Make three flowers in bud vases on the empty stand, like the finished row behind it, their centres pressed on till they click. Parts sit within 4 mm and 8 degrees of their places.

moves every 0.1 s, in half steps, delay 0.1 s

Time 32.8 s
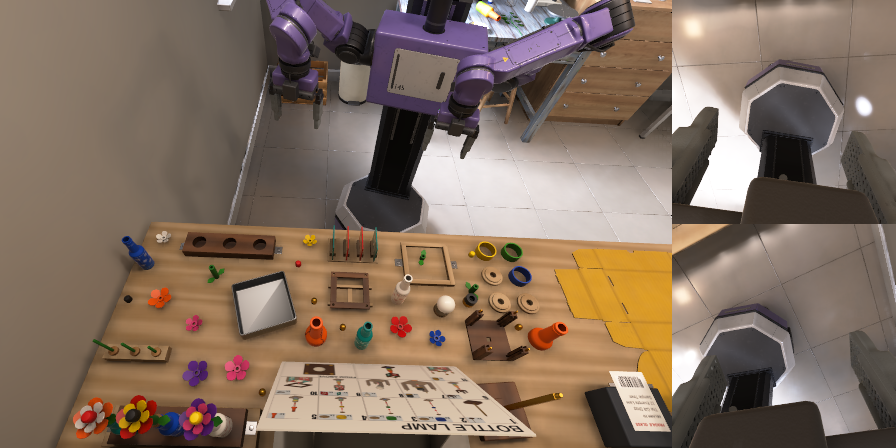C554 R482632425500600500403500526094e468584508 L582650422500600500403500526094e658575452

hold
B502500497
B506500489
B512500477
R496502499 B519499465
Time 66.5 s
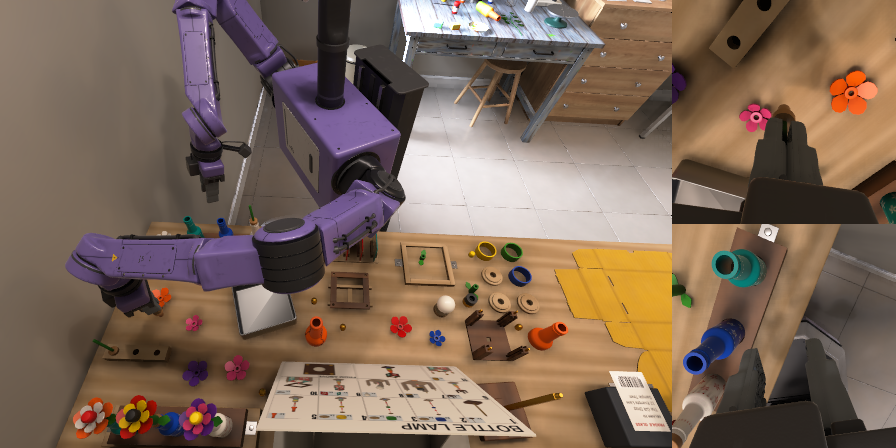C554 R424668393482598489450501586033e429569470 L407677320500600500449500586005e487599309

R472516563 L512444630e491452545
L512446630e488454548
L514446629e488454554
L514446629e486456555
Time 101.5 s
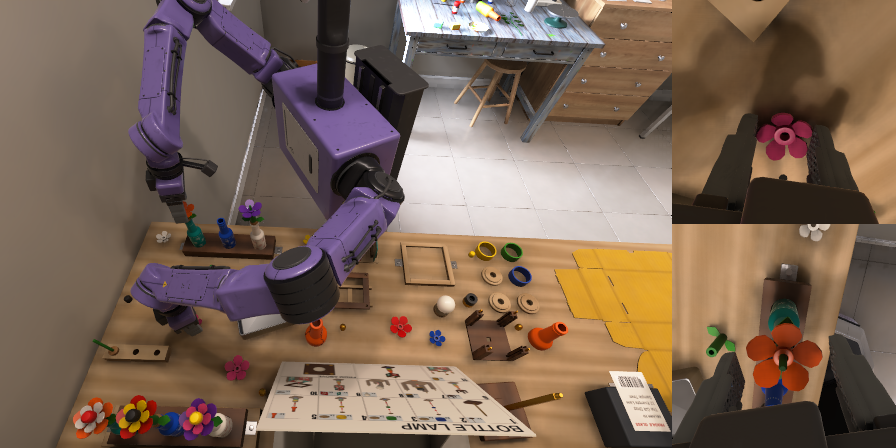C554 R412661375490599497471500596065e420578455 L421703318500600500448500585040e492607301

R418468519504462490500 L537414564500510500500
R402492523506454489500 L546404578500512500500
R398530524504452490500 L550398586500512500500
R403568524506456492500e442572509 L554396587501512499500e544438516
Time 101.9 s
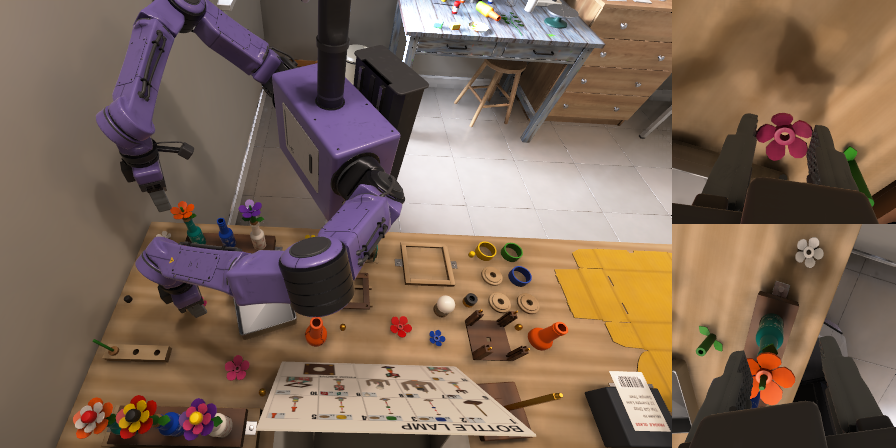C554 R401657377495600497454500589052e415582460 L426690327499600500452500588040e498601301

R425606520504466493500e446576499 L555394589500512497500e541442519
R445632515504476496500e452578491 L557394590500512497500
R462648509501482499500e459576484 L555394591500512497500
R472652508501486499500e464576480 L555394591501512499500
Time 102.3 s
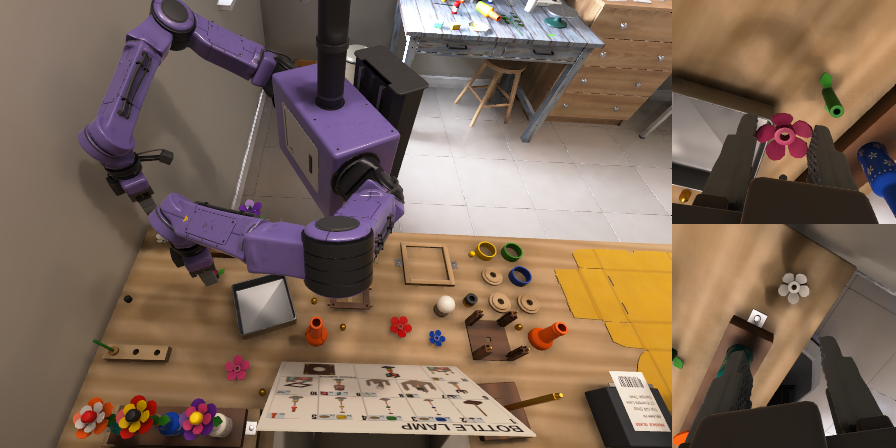C554 R390669380499600499439500579052e407593460 L433677338499600500457500590040e504592304

R480636505500488500500e471568481 L555394591501514499500
R484614504500492500500e478558483 L557396593500514500500
R490576501 L559404596500514500500
L561414600499514499500
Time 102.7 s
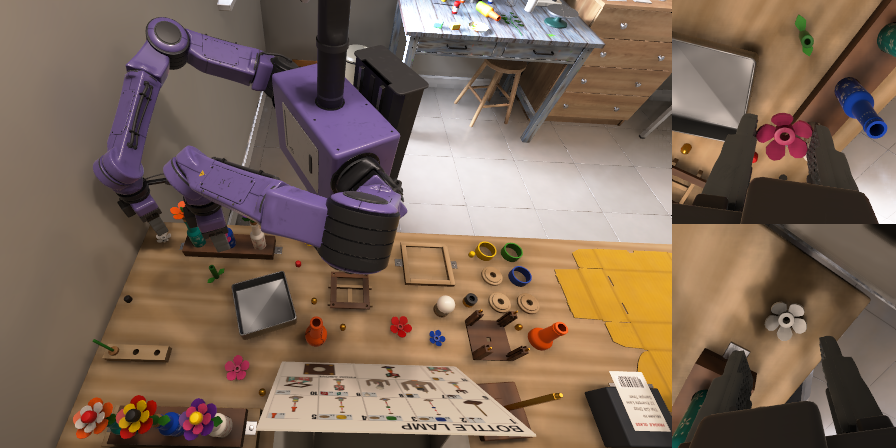C554 R386690381500600500434500575052e402604457 L441661352499600500463500593040e510584308

L558436594500514497500
L551458584500512497500
L536478557
L521490533501504499500
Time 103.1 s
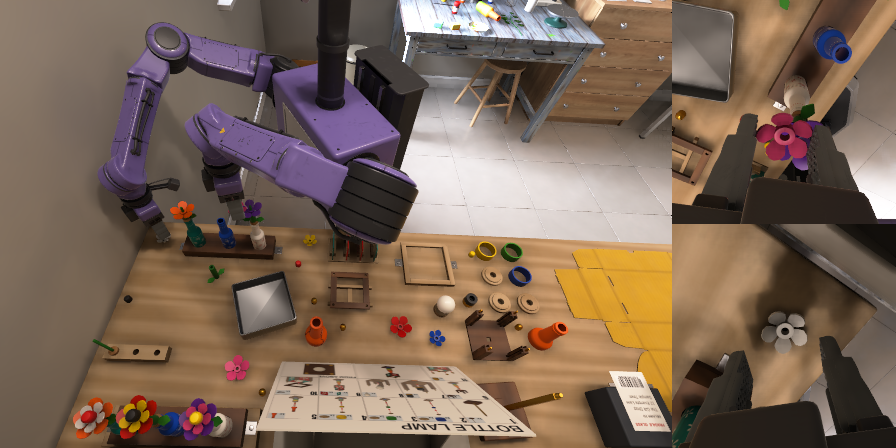C554 R385695381500600500433500574052e401606456 L451649367500600499470501595040e514576315

hold
hold
hold
L500500500
L501502501
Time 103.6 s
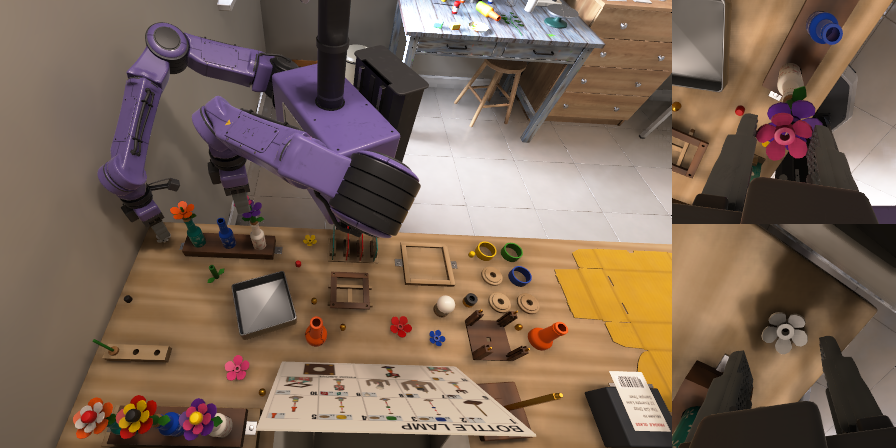C554 R385695381500600500433500574052e401606457 L453648370500600500471500596040e514575316

L508508511e494502497
L517514523
R500508500 L517518523
R497516500 L512518516
R496524499 L506518509
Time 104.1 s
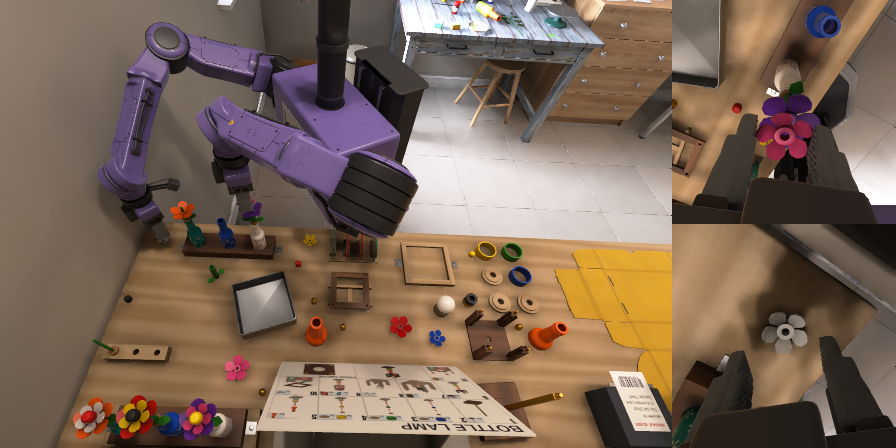C554 R385695381500600500433500574052e401606456 L454650372500600500471500596040e514575317

R494528497 L501516501
R496530496 L500518500
R497532497 L500518500
R499532499 L501522501
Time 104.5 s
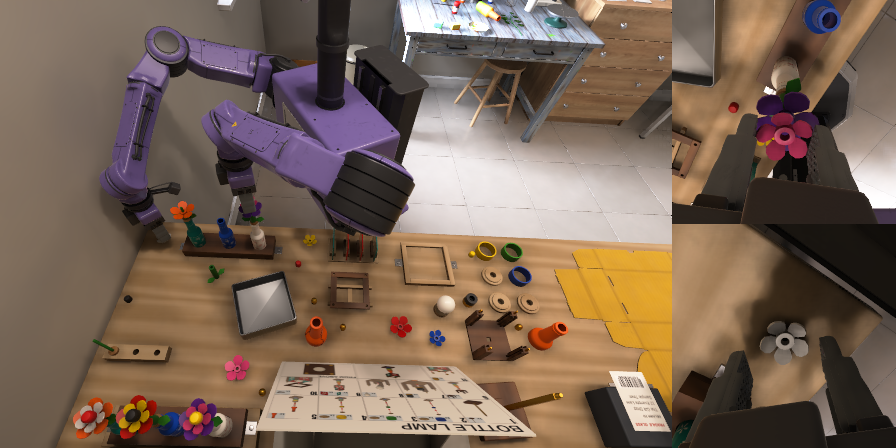C554 R384699381500600500433500574052e400608455 L455652373500600500471500596040e513575317

R500530500 L501524501
R500524500 L500522500
R500516500 L500516500
R500510500 L500510500
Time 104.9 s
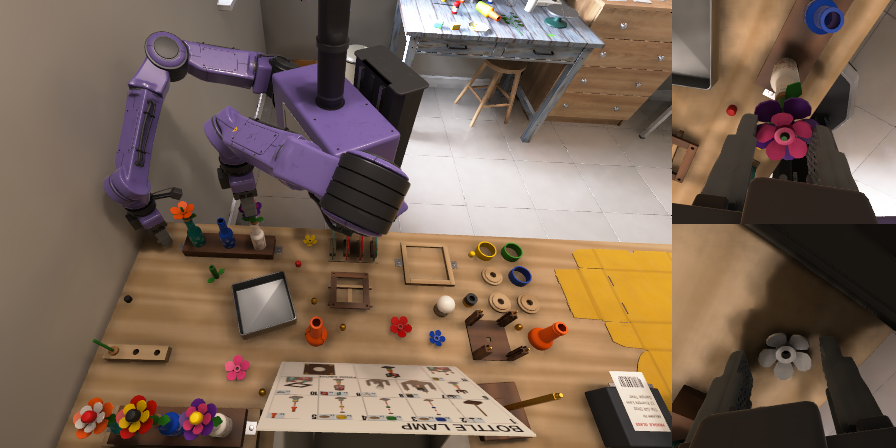C554 R384704381500600500433500574052e400610454 L455656373500600500471500596040e511575317

hold
hold
R500500500500500500485 L500502500500500500509
hold
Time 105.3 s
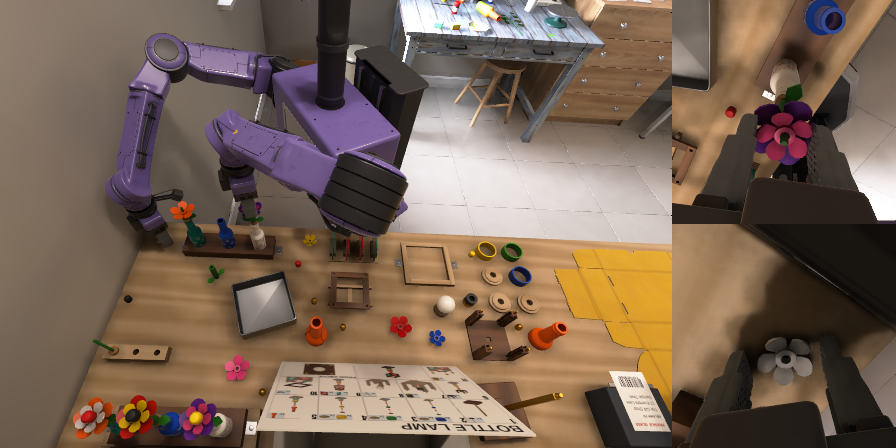C554 R384705381500600500433500574052e400611453 L455657373500600500471500596040e511575317

hold
hold
R500498500 L500498500
R500486500 L500488500
R500468500e501488510 L497474497
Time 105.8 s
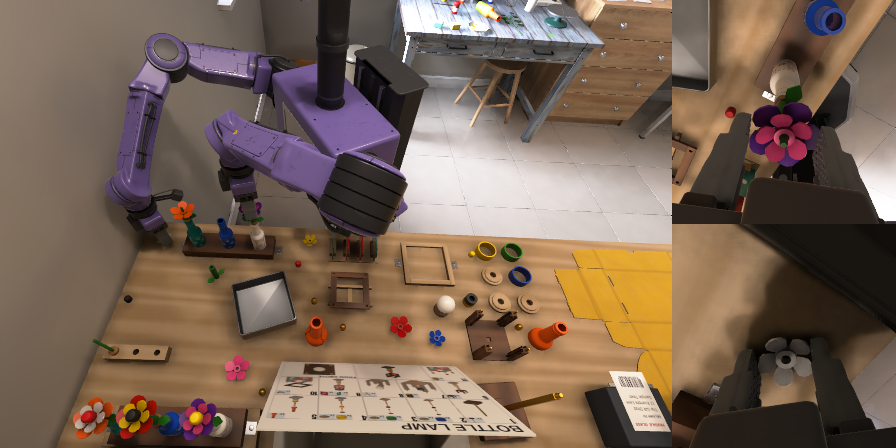C554 R384705381500600500433500574040e400611453 L455657373500600500471500596049e511575317

R507438499500504500500e505472514 L479462478e511506489
R516408496500506500500e512454519 L457458456500500503475e506512483
R524378493500510500500e521436519 L432472430e493522476
R528360492501514499500e528426517 L414492411499500504500e481528474
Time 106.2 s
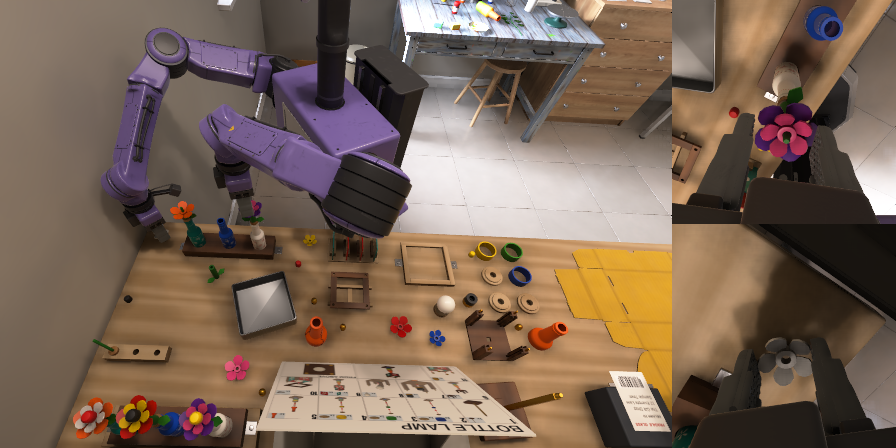C554 R385698381500600500434500575040e401607455 L453653371500600500471500596028e512576316

R533348491501516499500e534422517 L405514400e469534474
R535346491501518499500e538424513 L400526397499500504500e462540473
R545346487500522500500e544422508 L398534395499500504500e459542475
R558356485500528500500e551424501 L398536395497500506500e455542480
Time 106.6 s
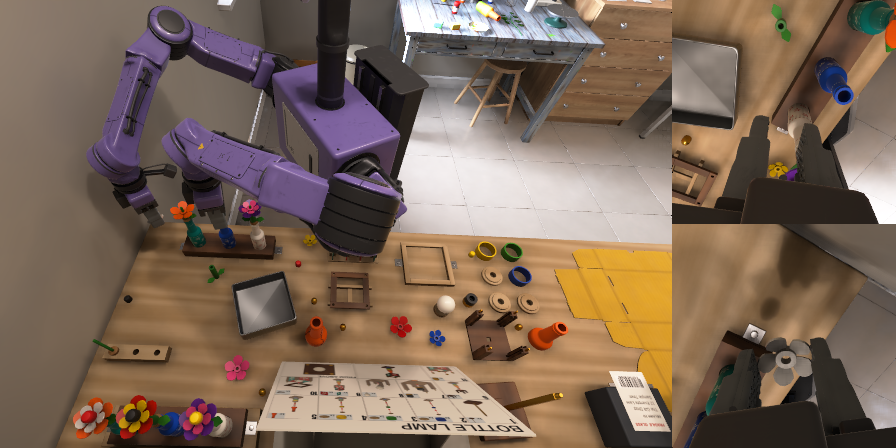C554 R389677379500600500440500580040e405596458 L439653358498600500471500596024e508580312

R577382479501538499500e555428491 L400538394497500506500e452544482
R591414476501544499500e555434482 L400538394497500506500e449544485
R589448474501544499500e550448477 L397538394497500506500e446546488
R577472479501538499500e541460479 L397538394497500506500e444548494
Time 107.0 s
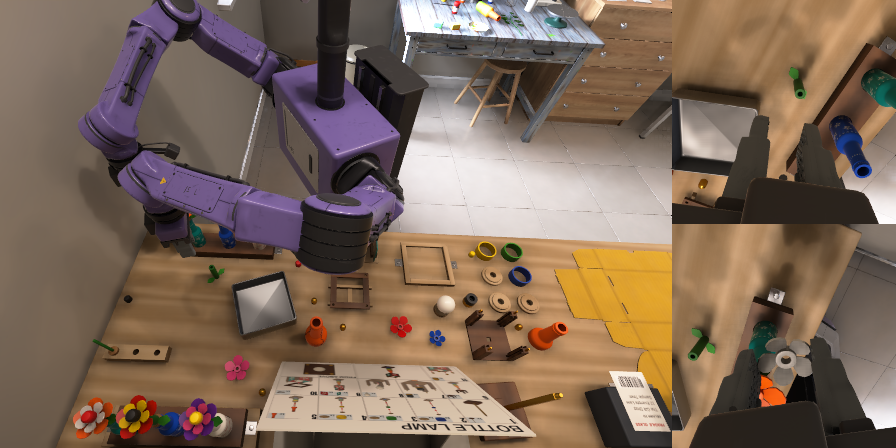C554 R397659377500600500452500588040e413585458 L426657344497600499471500596024e501587309

R551488487500526500500e527476485 L395538395497500506500e439550498
R527494493500516500500e514488492 L397538397497500506500e436554503
R511498497 L397538397497500506500e433556509
L397536397497500506500e429562516
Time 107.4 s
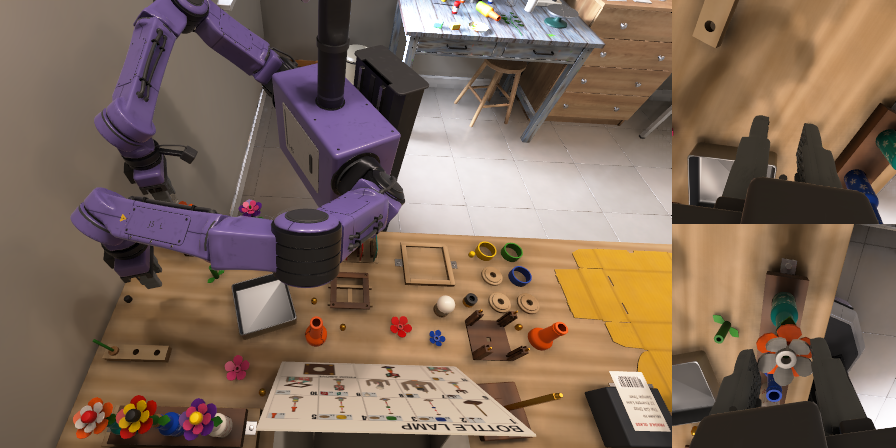C554 R409654374500600500470500595040e418580455 L409663326494600499471500596024e492594308

L397536397498500507500
L398536398
L409532410497500506500
L426528427497500506500
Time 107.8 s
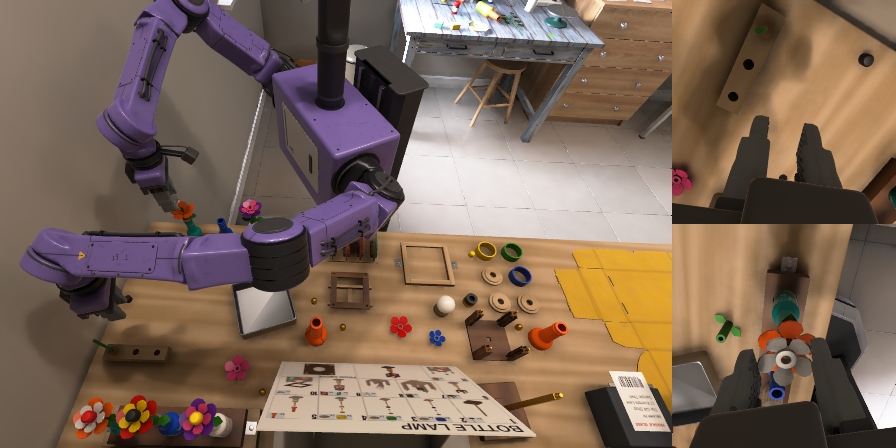C554 R409654373500600500471500596040e418580455 L393669311492600498471499596024e481604311

L451518453
hold
hold
hold
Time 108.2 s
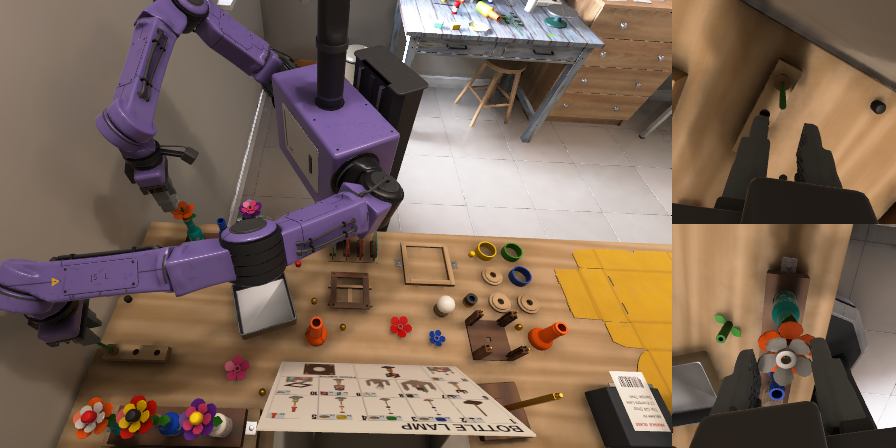C554 R409654373500600500471500596040e418580455 L384672301491600497471500596024e472612317

hold
hold
R514506503
R527512507 L499500501
R527518507 L493508498
